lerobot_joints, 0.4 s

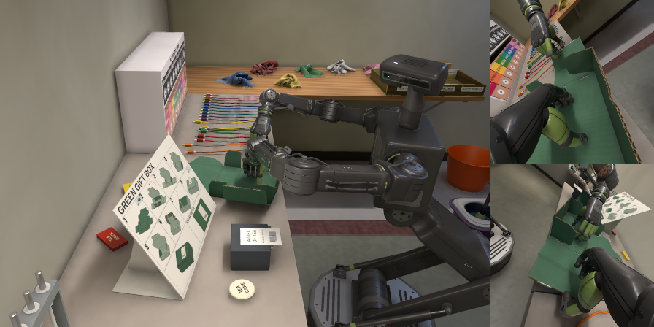R joints 71 47 -55 76 108 -85 -59, 522 -227 39, 1 8 -100, 7 99 8, 35, tips 17 11 109, 16 78 107, 6 44 74, -10 40 66, -21 39 60. L joints 99 26 -105 89 110 -43 -19, 505 -6 17, 1 0 -100, -28 96 -1, 69, tips 16 -3 124, 21 -86 125, 4 -89 125, -13 -89 121, -27 -91 108. Torso joints 239. Base. Camera 293 1265 804, 17 -86 -49, -98 -21 2
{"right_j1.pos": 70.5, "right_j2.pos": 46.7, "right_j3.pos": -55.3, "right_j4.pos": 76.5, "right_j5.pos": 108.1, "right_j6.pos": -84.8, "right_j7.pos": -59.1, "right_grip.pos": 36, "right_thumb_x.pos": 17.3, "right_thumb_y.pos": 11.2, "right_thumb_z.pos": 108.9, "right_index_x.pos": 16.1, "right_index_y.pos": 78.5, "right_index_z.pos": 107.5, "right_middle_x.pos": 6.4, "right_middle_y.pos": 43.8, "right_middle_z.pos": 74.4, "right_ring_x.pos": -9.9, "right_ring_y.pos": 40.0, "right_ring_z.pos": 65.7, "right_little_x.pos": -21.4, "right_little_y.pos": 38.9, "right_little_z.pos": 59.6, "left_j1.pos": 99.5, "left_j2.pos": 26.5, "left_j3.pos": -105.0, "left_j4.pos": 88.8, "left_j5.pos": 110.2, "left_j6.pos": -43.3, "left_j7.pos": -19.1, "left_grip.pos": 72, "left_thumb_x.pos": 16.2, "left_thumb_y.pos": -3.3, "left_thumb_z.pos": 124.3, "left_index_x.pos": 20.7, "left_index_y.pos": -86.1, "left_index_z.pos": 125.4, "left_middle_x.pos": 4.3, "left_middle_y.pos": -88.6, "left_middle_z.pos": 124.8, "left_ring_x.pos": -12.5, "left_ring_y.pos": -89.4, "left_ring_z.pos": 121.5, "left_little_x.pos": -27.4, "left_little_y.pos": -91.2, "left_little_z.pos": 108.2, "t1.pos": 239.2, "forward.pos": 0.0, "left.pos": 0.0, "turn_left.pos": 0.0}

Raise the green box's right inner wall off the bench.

{"right_j1.pos": 71.8, "right_j2.pos": 43.3, "right_j3.pos": -54.4, "right_j4.pos": 78.2, "right_j5.pos": 108.9, "right_j6.pos": -83.3, "right_j7.pos": -54.4, "right_grip.pos": 26, "right_thumb_x.pos": 13.9, "right_thumb_y.pos": 20.9, "right_thumb_z.pos": 104.6, "right_index_x.pos": 16.0, "right_index_y.pos": 78.0, "right_index_z.pos": 107.4, "right_middle_x.pos": 6.4, "right_middle_y.pos": 43.8, "right_middle_z.pos": 74.5, "right_ring_x.pos": -10.0, "right_ring_y.pos": 40.1, "right_ring_z.pos": 65.2, "right_little_x.pos": -21.0, "right_little_y.pos": 38.8, "right_little_z.pos": 58.8, "left_j1.pos": 98.8, "left_j2.pos": 25.9, "left_j3.pos": -105.7, "left_j4.pos": 88.3, "left_j5.pos": 109.7, "left_j6.pos": -43.4, "left_j7.pos": -19.2, "left_grip.pos": 72, "left_thumb_x.pos": 15.4, "left_thumb_y.pos": -5.9, "left_thumb_z.pos": 124.2, "left_index_x.pos": 21.0, "left_index_y.pos": -88.2, "left_index_z.pos": 126.0, "left_middle_x.pos": 4.2, "left_middle_y.pos": -89.4, "left_middle_z.pos": 125.0, "left_ring_x.pos": -12.5, "left_ring_y.pos": -89.6, "left_ring_z.pos": 121.5, "left_little_x.pos": -27.3, "left_little_y.pos": -91.2, "left_little_z.pos": 108.2, "t1.pos": 238.6, "forward.pos": -0.1, "left.pos": 0.2, "turn_left.pos": 0.1}
